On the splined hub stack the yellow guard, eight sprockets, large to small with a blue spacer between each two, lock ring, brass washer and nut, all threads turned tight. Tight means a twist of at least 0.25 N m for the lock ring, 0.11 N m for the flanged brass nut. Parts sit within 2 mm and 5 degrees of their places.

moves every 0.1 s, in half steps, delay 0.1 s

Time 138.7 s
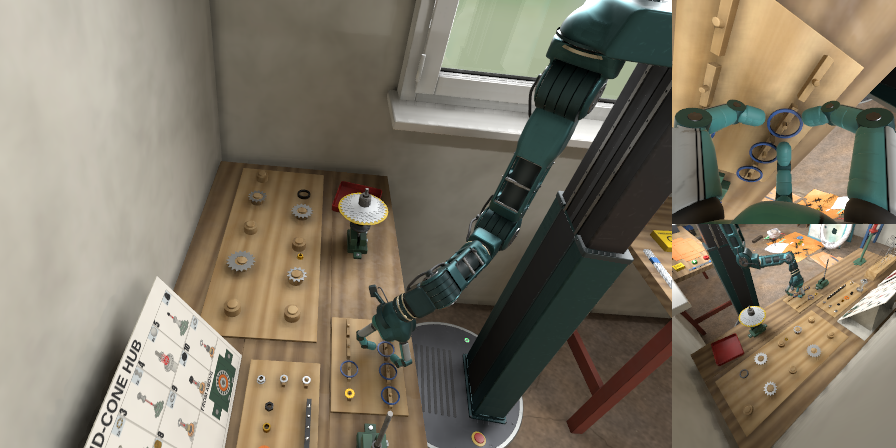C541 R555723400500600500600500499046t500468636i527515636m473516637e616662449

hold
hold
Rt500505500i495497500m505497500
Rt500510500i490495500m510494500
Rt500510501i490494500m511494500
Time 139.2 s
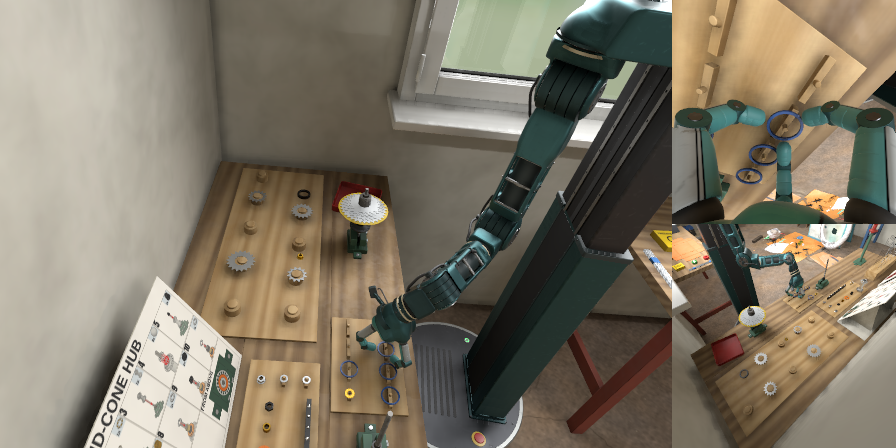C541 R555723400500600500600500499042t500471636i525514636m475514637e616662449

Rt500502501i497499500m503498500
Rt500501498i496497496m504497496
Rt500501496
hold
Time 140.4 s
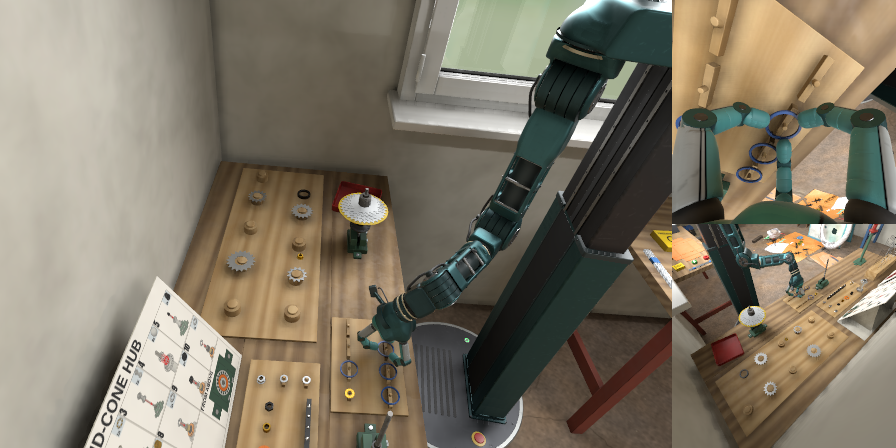C541 R555721400500600500600500499036t500473636i523513636m477513636e616662449

R497436520500504500500t500506497i490494494m510494494
R494428545500510500500
R491430570500516500500
R488440586502522499500
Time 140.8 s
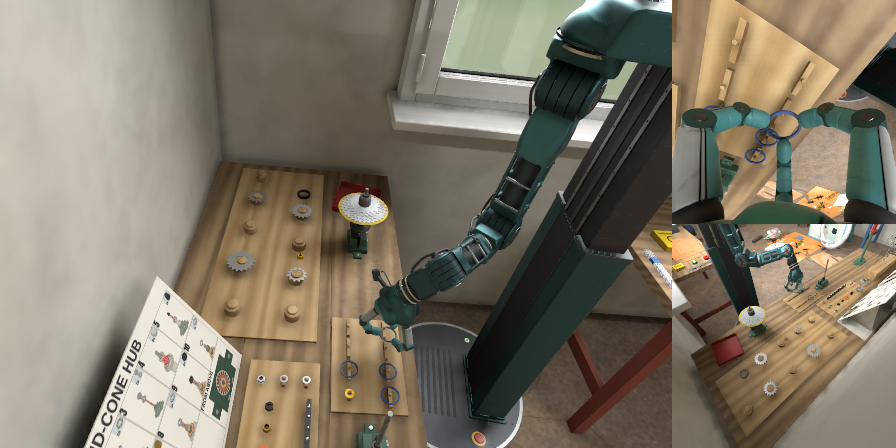C541 R554710404499600499600501495036t500474636i523513636m477513636e617662451

R487448593501524497500
R486452598501526497500
R486452598502528499500
R487454595503528501500
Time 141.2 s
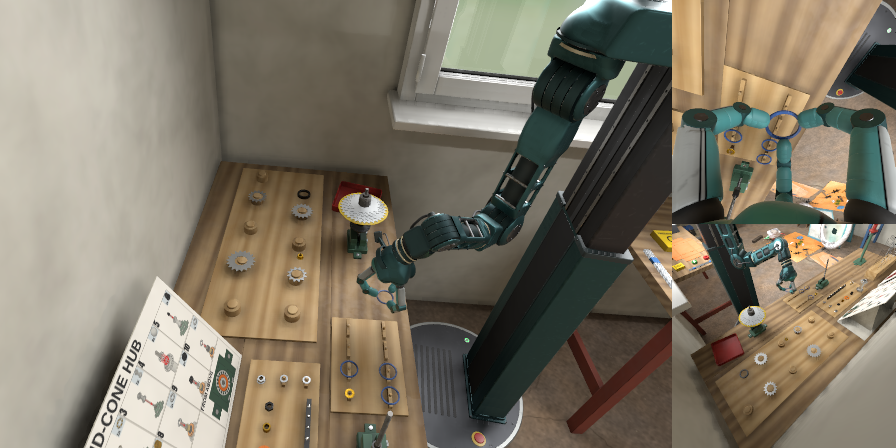C541 R551697425500600499597500477036t500474636i523513636m477513636e620662456

R487454595502528499500
R486452598502530499500
R486452598502530499500
R486452598502530499500
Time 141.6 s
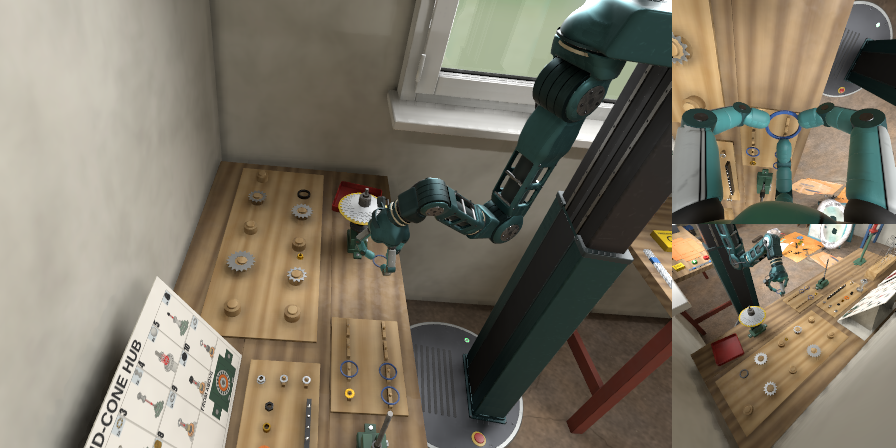C541 R549687445500600499590500457036t500474635i523513636m477513636e618662457

R484452596502530499500
R484452596502530499500
R484452596502530499500
R486454598503530501500
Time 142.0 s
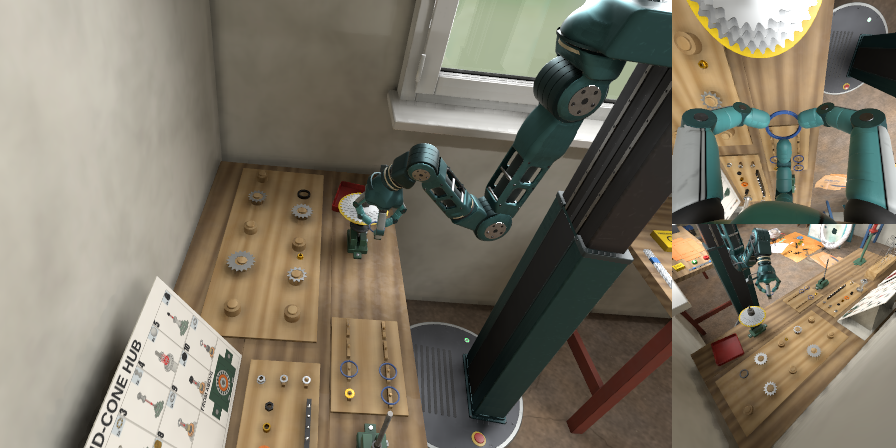C541 R546677465500600499579499439036t500474635i523513636m477513636e609661458

R485460600503528501500
R484472603502526499500
R485494596502524499500
R489522577502520499500
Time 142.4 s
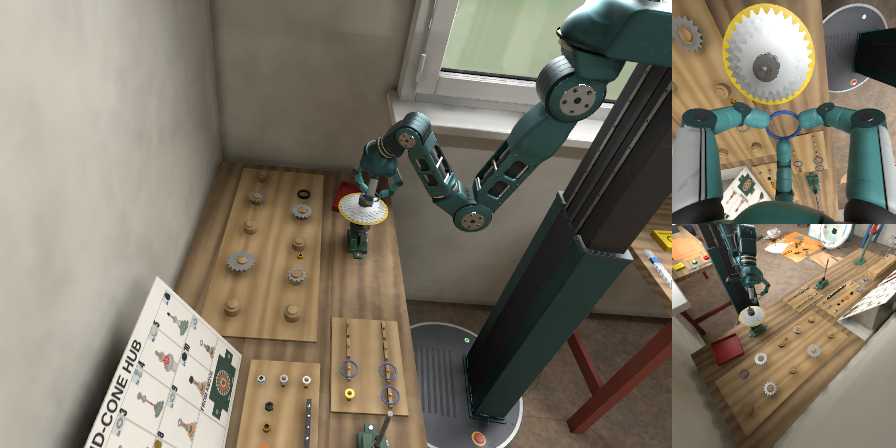C541 R543670486500600499566499425036t500474635i523513636m477513636e600659465

R493540550502512499500
R497542525
R499534509503502501500
R501522502
